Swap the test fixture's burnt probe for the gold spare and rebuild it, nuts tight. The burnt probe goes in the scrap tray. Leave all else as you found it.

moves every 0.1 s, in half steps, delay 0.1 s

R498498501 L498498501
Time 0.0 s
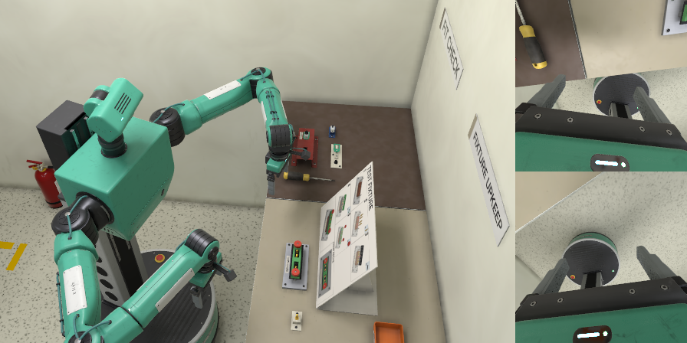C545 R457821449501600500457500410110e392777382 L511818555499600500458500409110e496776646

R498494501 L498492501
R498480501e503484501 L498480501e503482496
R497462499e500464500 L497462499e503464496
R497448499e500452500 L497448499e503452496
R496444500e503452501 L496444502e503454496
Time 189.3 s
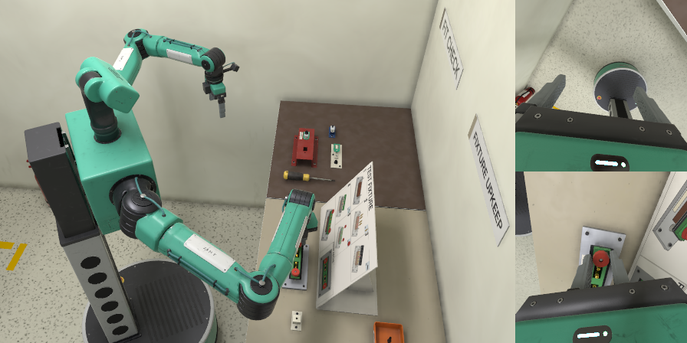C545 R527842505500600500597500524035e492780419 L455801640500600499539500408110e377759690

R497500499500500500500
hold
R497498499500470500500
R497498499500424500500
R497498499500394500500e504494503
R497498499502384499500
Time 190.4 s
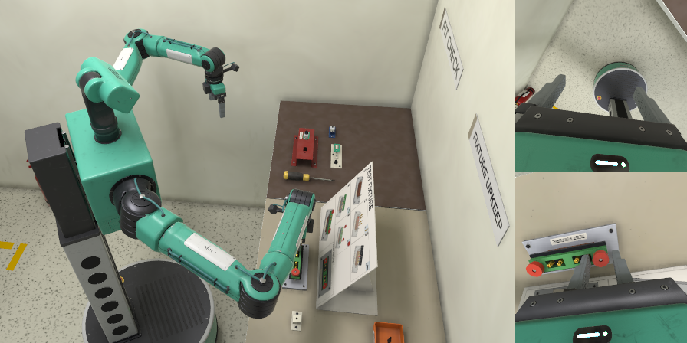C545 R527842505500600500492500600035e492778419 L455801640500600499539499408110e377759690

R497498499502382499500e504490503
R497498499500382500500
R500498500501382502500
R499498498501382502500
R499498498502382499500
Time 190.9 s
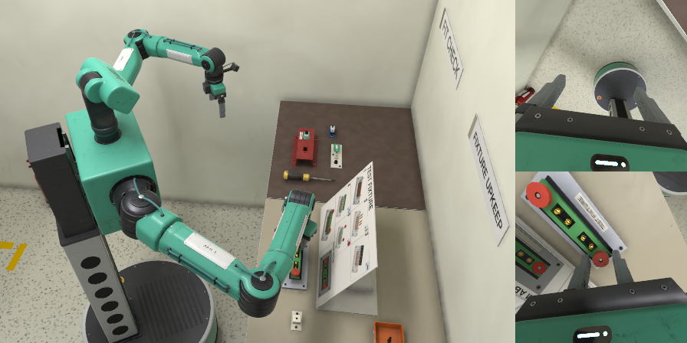C545 R527843505500600500409500542035e492776419 L455801640500600499539499408110e377759690

R499498498502380499500
R500498500502380499500e504490505
R500498500501382502500
R498498501500382500500
R497498499500382500500
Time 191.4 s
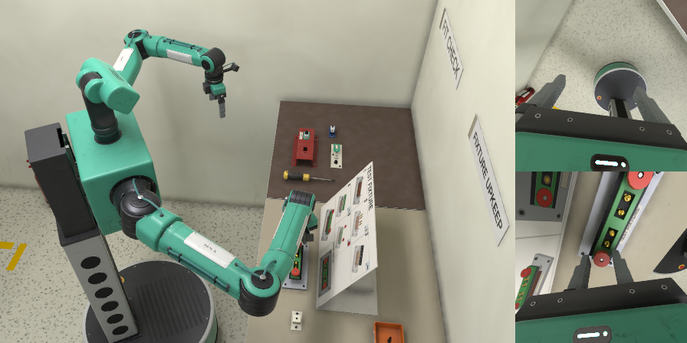C545 R527843505500600500419500441035e493775419 L455801640500600499539499408110e377760690

R497498499500382500500
R501498497500382500500e504490505
R500500500501382502500
R498498501501410502500
R498500501502456499500
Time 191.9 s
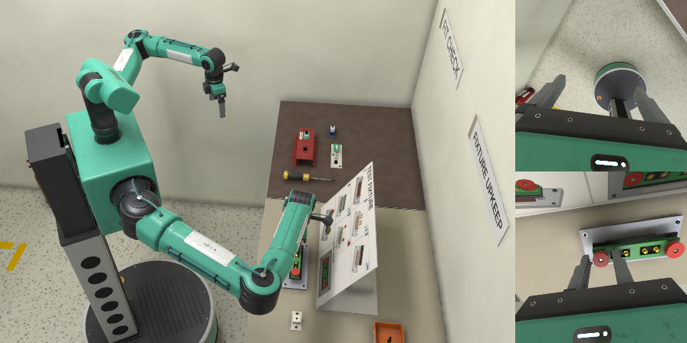C545 R527843505500600500510500401035e493773420 L455801640500600499539499408110e377760690

hold
R497498499500500500500
hold
R499498498500500500478
hold
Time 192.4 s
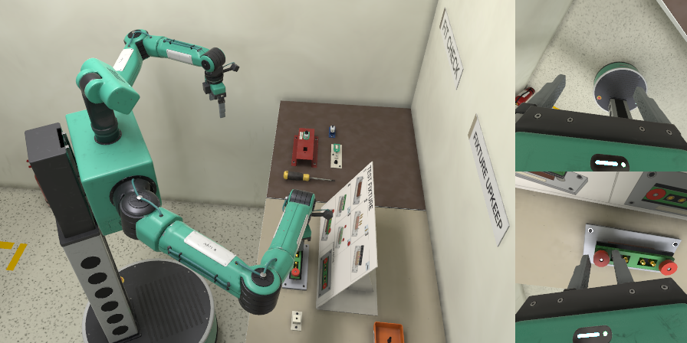C545 R527843505500600500521500402035e493773420 L455801640500600499539499408110e377760690

hold
R497498499500530500500
R497498499498576501500
R497500499498610501500
R497500499498620501500
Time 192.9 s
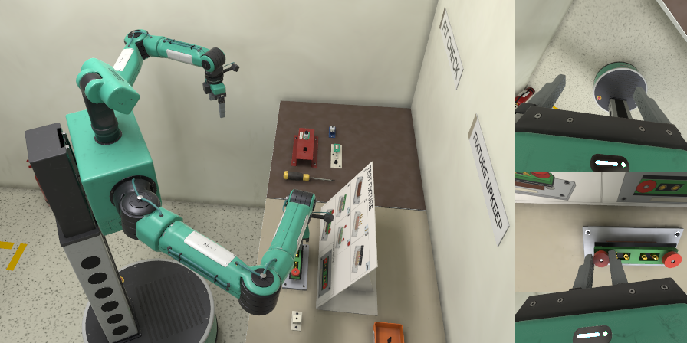C545 R527843505500600500486500401024e493774419 L455801640500600499539500408110e377760690

R497500499497620499500e502502504
R498500501497620499500
R498500501498620501500
R498500501500620500500
R498500501500622500500e502504504
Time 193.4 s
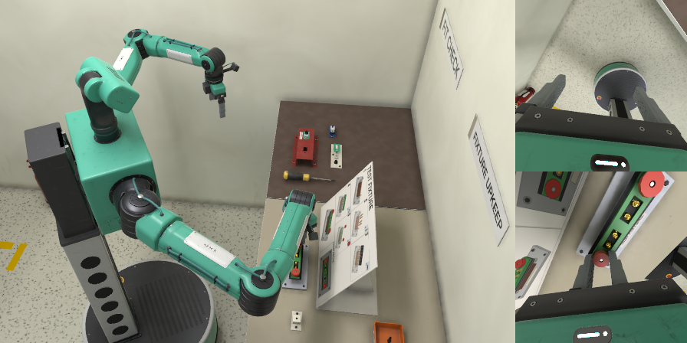C545 R527843505500600500406500465024e492776419 L455801640500600499539500408110e377759690

R498500501499622498500
R498500501497620499500
R500500500499620498500
R501500502499620498500e502504504
R501500502499620498500
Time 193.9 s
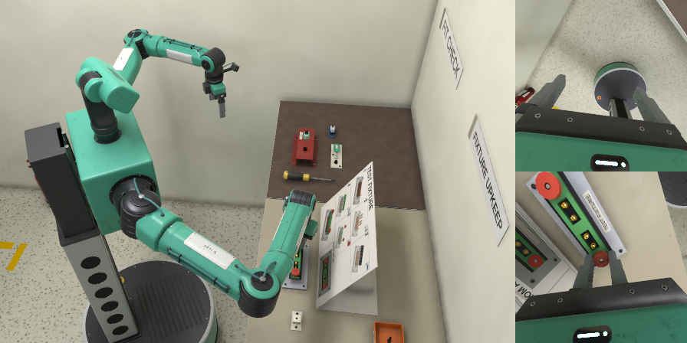C545 R527843505499600500425500567024e492777419 L455801640500600499539499408110e377759690

R501500502497620499500
R500500500497620499500
R497500499499610498500
R497500499499592498500e501504502
R498500501500572500500
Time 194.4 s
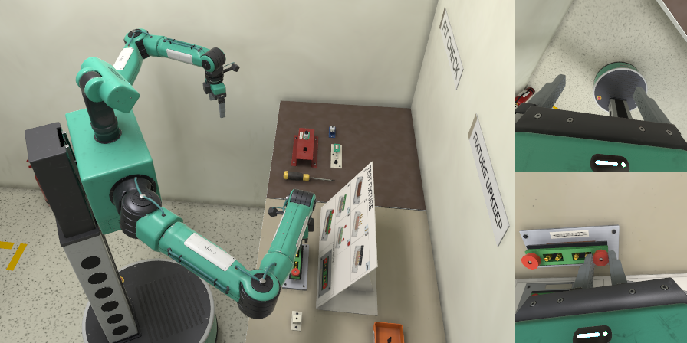C545 R527843505500600500517500598023e492778419 L455801640500600499539500408110e376759690

R498500501500558500500
R498500501500540500500
hold
hold
R498500501500502500518
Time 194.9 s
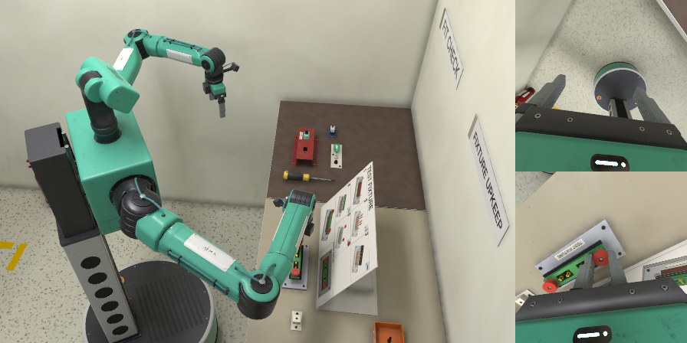C545 R527843505500600500550500586023e492779419 L455801640500600499539500408110e377759690

hold
hold
hold
hold
R497486499
R497466499500500500528
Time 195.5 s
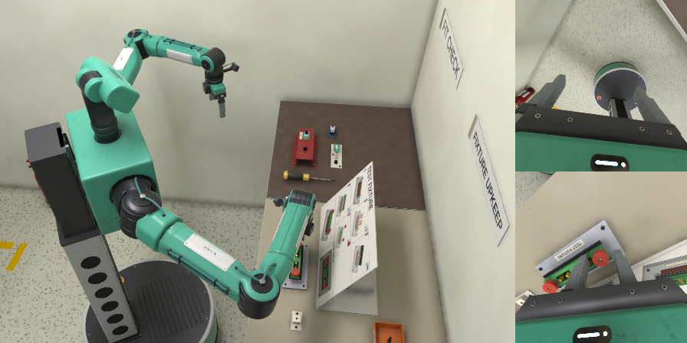C545 R527843505500600500551500586041e492779419 L455801640500600499539499408110e376759690

R498440496
R496422491500500500540e498470492
R492414473500500500534e490462478
R484418452500500500521
R481424441
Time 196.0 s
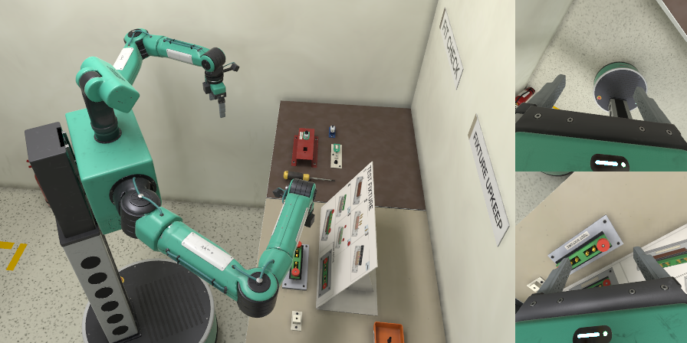C545 R526826502500600500551500586110e489771414 L455801640500600499539499408110e377760690

R480426439
R482436449
R488452466
R494470483
hold
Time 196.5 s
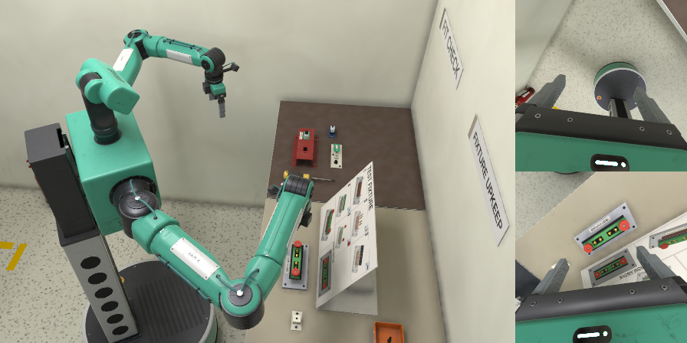C545 R522810489500600500551500586110e482767406 L455801640500600499539499408110e377760690

R497496499
hold
hold
hold
hold
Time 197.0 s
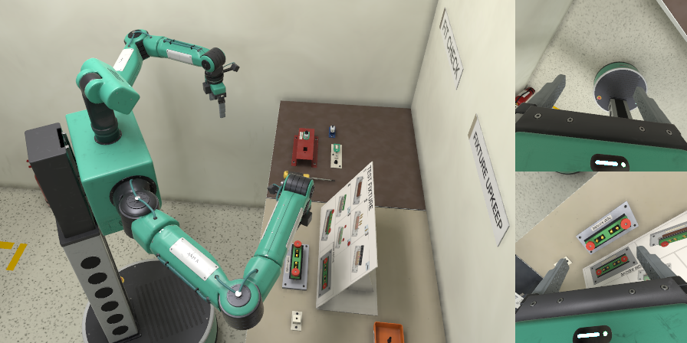C545 R522809489500600500551500586110e482767406 L455801640500600499539500408110e377760690

hold
hold
hold
hold
hold
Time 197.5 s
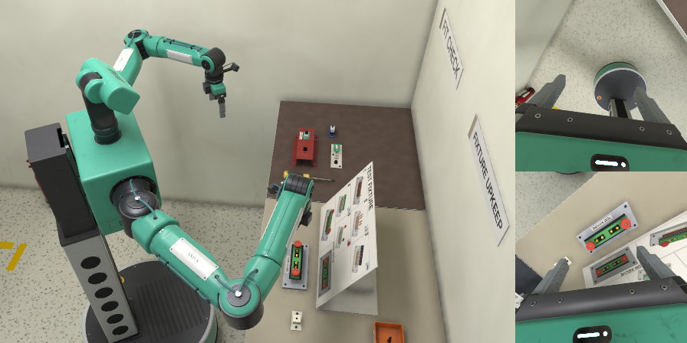C545 R522809489500600500551500586110e482767406 L455801640500600499539500408110e377760690

done
